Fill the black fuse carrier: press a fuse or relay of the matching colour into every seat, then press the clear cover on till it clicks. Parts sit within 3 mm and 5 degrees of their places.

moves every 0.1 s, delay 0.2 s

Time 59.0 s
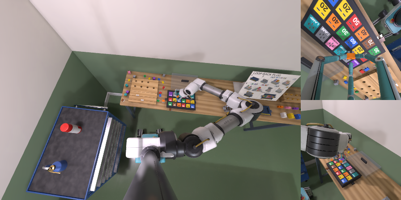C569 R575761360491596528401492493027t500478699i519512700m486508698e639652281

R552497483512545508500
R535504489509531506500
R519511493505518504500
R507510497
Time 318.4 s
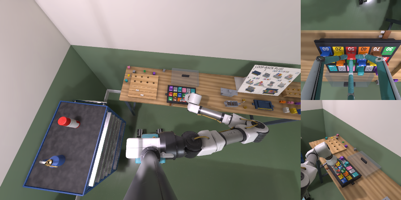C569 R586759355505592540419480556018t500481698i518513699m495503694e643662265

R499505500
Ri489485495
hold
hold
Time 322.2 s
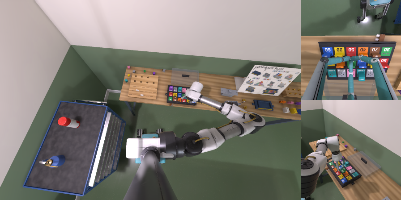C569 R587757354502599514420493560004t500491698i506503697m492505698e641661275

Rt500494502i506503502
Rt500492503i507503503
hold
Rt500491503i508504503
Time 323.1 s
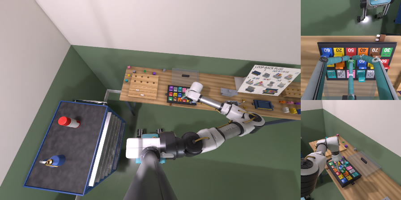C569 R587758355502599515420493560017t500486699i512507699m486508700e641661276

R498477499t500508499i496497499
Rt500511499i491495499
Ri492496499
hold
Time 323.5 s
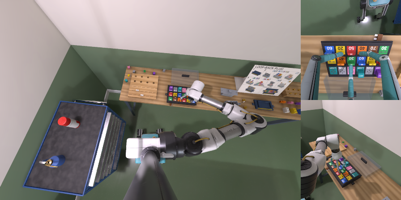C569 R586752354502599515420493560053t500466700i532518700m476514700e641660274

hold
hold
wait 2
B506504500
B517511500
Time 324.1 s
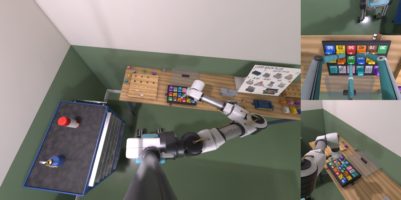C569 R586751354502599514420493560044t500472700i525514700m476514700e641659274

B530520500
B540527500
B548533500
B553535500
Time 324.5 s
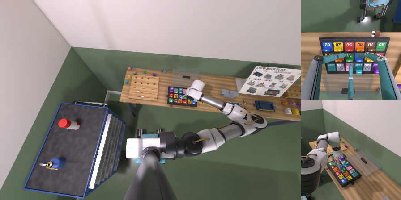C568 R584751355501599515420492560044t500472700i525514700m476514700e638659276

B553535501
B550532501
B544528501
B535522500
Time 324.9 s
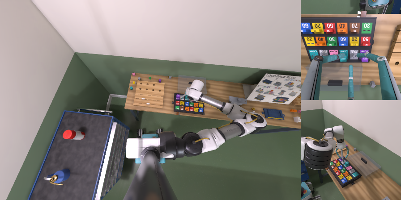C569 R585751354502599514420493559044t500472700i525514700m476514700e639659276

B523515500
B511507500
hold
hold
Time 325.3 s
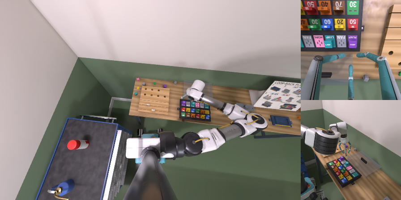C569 R588751353502599514420493560044t500472700i525514700m476514700e643659272

hold
hold
hold
hold
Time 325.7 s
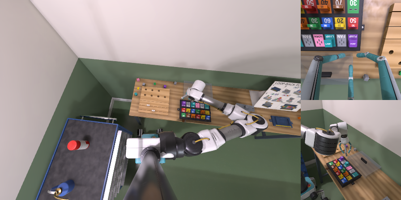C569 R587751354502599514420493560044t500472700i525514700m476514700e641659273

hold
hold
hold
hold
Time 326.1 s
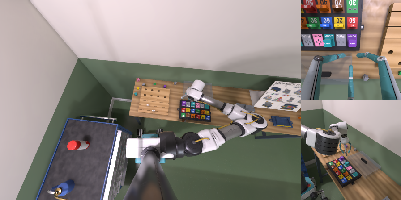C569 R586751354502599514420493559044t500472700i525514700m476514700e641659274

R490499502500497500500
R478500505499493500500
R459501511499486500500
R443503516498480499500
R430504520498475499500
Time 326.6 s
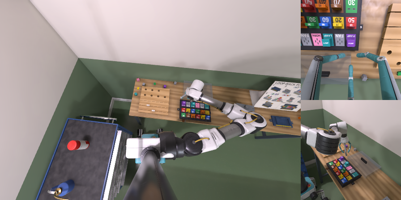C569 R584751355501599514418493557043t500472700i525514700m476514700e640660276

R423504522498472500500e467508562
R419504523499471500500e462506562
R418503523499471501500e457505560
R418504523500471501500e453507558
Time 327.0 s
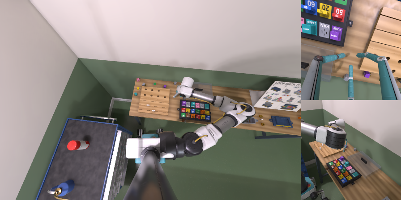C569 R561753361498599511405495532043t500472700i525514700m476514700e629663299

R419504523500471501500e450507554
R419505523500470501500e447507550
R419503523500470501500e443506546
R418504523501471502500e440506542
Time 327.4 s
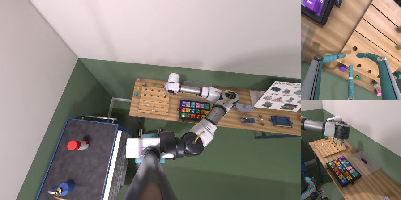C569 R534754369494599509400494499043t500472700i525514700m476514700e613665318

R418505523501471502500
R419505523501471502500
R419504523502471502500
R419504523502471503500
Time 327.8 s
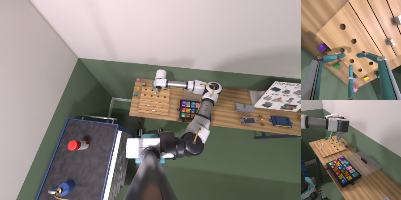C569 R511757376490599507405493470043t500472700i525514700m476514700e598667329

R419504522502471503500e429506521
R422504522503472503500e428505517
R428504520503474503500e431505511
R446508515503481502500e447508505
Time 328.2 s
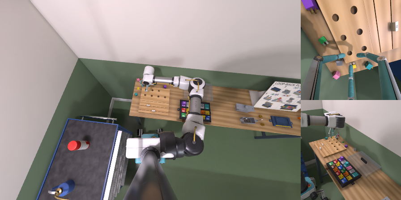C569 R482759385486599503422491438043t500472700i525514700m476514700e568670340

R466512509502488502500
R484513503
hold
hold
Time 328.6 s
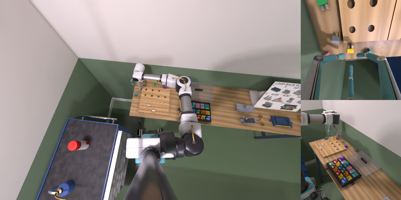C569 R467761390483599502437491423043t500472700i524514700m476514700e556671341

hold
hold
R499506499
R500513499500501500500
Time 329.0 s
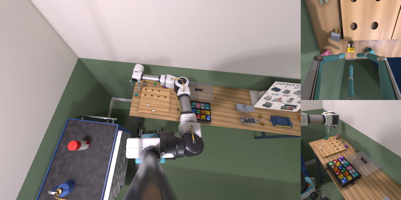C569 R465763390482598503438491422043t500472700i524514700m476514700e555673341

R500520498500502499500
R499522498
R499521498
R499518498
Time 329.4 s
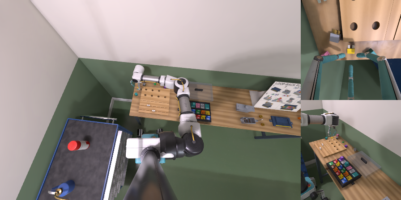C569 R465766390483598503438491422043t500472700i524514700m476514700e554675340

R499512499
R499506499
hold
hold
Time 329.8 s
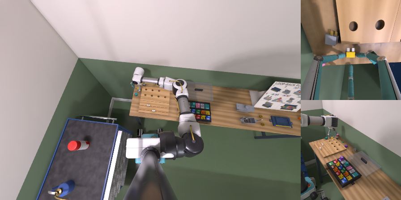C569 R465773390483599503437491423043t500472700i524514700m476514700e552678339

Rt500505500i496497500m505497500
hold
Rt500505500i496497500
Rt500501500i499499500
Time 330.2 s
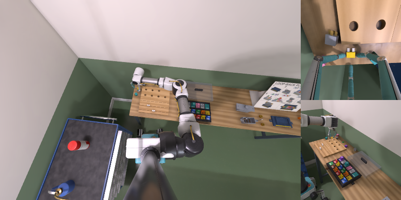C569 R465773390483599503437492423041t500473700i524514699m477513700e552678340

Rt500505499i495497499m505497499
hold
Ri495497499m505497499
Rt500504499i495496499
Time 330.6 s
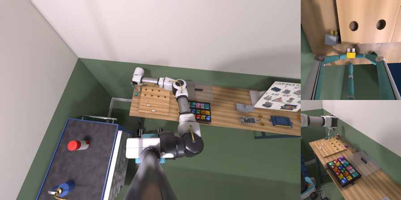C569 R465773390483599503437492423030t500478699i520512699m483509699e552678340

Rm502499499
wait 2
R499490499
R501479498t500504499i497495499
R509462494501500501500e523479504
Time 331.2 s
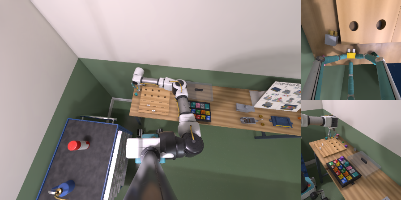C569 R465773390483599503437492423026t500479699i518512699m488507698e552678340

R521454488501500502500e540474503
R540459479501499505500e563478497
R556472470500499507500e581488487
R568487464500499508500e591497476
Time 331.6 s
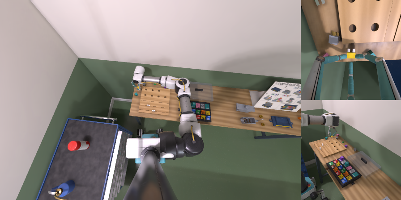C569 R468764389483598504437492423026t500479699i519512699m488507698e559673340

R573496460500499508500e593502467
R574500459500499508500e591503459
R574502459501499508500i497494498e587502451
R574502459501499509500
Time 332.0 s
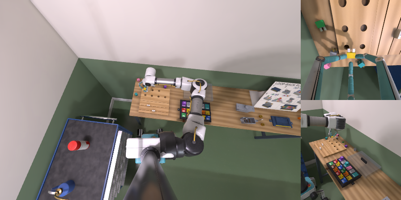C569 R487758379474597505438487422026t500479699i519512699m488507698e586671334

R574502459501499509500
R574502459500499509500
R574502460500499508500
R573501460501499508500
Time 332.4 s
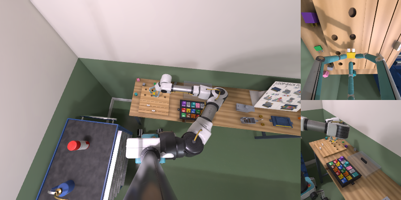C569 R510758366465593506441483421026t500479699i519512699m488507698e613671317

R573502460501498508500
R573501459501498508500
R573502460501499508500
R571501461501499508500
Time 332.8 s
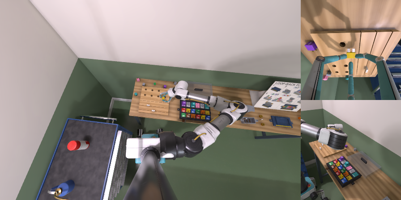C569 R536759352455589507444477420026t500479699i519512699m488507698e636667285

R565502464501499508500
R550505473501499506500
R534510481
R522510490
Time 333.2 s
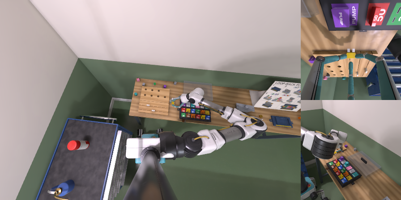C569 R558759340446584507447473419026t500479699i519512699m488507698e643660263

R516508494
R512503497499500498500
R507498498499500496500
R503494499499500492500
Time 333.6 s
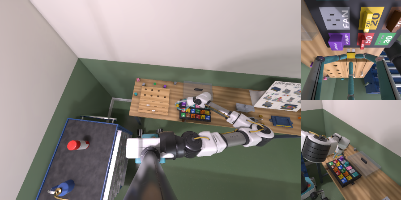C569 R566762336445583507448473419026t500479699i519512699m488507698e644659259

R502491499498500489500
R504490498498500485500
R505490498498500483500
R506492498498500481500
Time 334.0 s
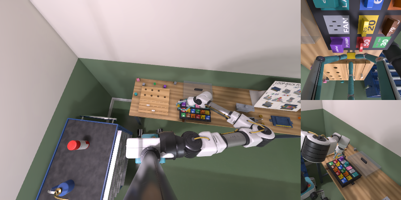C569 R569761336452587506446476420026t500479699i519512699m488507698e644659259

R507494498498500482500
R505496499499500486500
R502496499
R498489499
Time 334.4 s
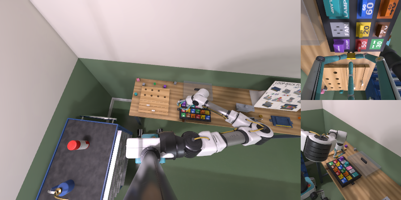C569 R572760335468595504442484420026t500479699i519512699m488507698e644659262

R498479498500502499500
R513471495500512498500
R533469490501526497500
R556475484502540496500
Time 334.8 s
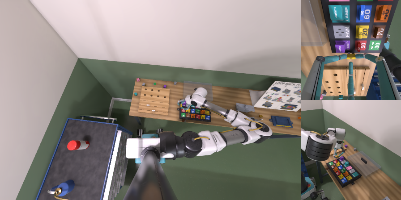C569 R573757335475597504441487420026t500479699i519512699m488507698e644659262

R571482480504550497500
R579488477505556498500e496482415
R582491477507558500500e489486415
R582491477509558503500e484491418
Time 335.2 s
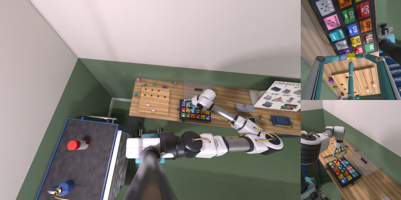C569 R588749332481597514416491447026t500479699i519512699m488507698e645653246

R581493477511557505500e480491425
R578493479512555507500
R571497480513550507500e479500445
R555505485511538506500e484506462
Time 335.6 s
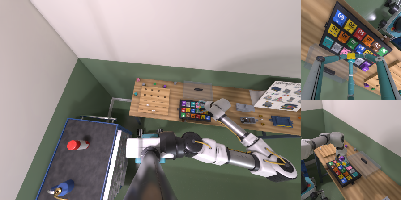C569 R616746327494595531401491508026t500479699i520512699m488507698e640649219

R537514490508526505500
R519522495
R508522498502506501500
R501515500
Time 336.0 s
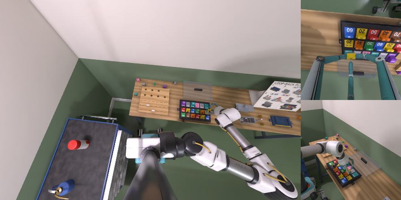C568 R638749322505590543418479553026t500479699i520512699m488507698e634651205

hold
hold
R498500500
hold
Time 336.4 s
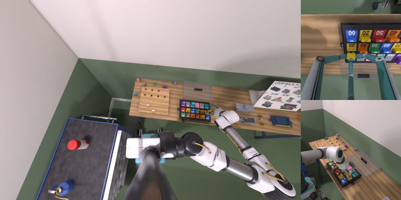C569 R639754322506590544420478555026t500479699i520512699m488507698e635652205

hold
R498504499500501500500
R497508499501501501500
R497510499
R498508500
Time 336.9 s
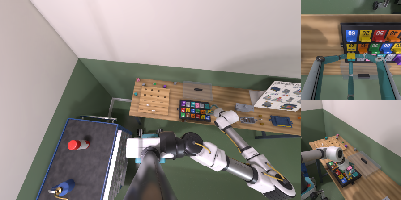C569 R639754322506590544420478555026t500479699i520512699m488507698e635652205

R499506501
R499504501e501505503
R499503501
R499502501
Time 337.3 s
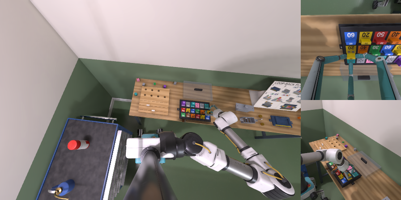C569 R639757322505589545420476556026t500479699i520512699m488507698e635653206

R499501501
R499502502
R499502501
R499503499
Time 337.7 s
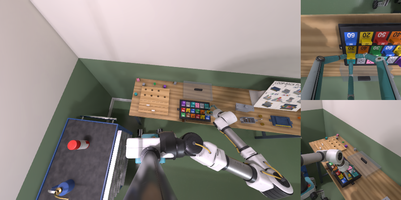C569 R639758322505589545420476556026t500479699i520512699m488507698e635654207

hold
hold
hold
hold
